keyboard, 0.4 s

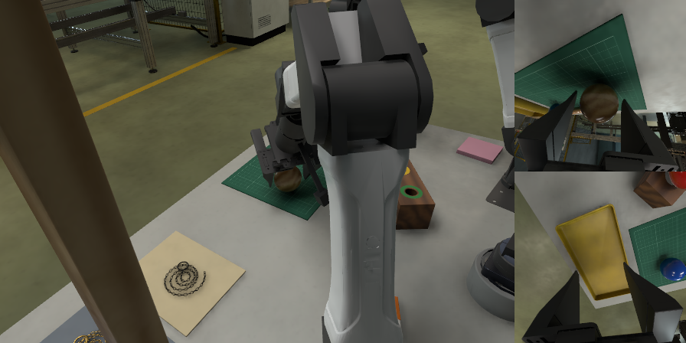R 277 364 823, 3 100 0, -72 2 -69, 75. L 38 452 598, -14 85 51, -96 0 -27, 75. Camera 485, -3 58 81, 100 6 0

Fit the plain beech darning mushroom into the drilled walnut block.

L> a1 f4 w2
